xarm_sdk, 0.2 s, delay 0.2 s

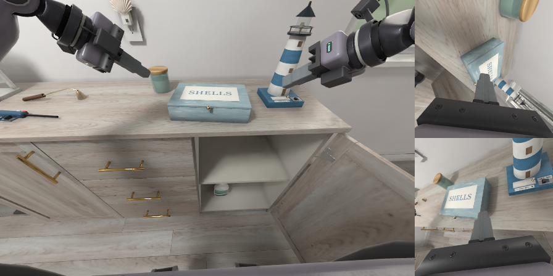R 491 -227 1012, 65 39 -66, 18 -91 -36, 0. L 538 151 1024, 45 -56 -70, 64 -35 68, 0. Camera 141 -4 1148, 73 -3 -68, -4 -100 0
right.set_servo_cartesian([490.6, -227.1, 1011.5, -151.2, -41.6, -8.8])
right.set_gripper_position(0)
left.set_servo_cartesian([538.1, 151.1, 1024.1, 135.7, 11.7, 50.4])
left.set_gripper_position(0)

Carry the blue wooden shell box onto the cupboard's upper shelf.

right.set_servo_cartesian([525.8, -218.1, 987.2, -151.7, -42.1, -7.7])
left.set_servo_cartesian([569.0, 149.8, 989.9, 139.2, -24.7, 20.9])
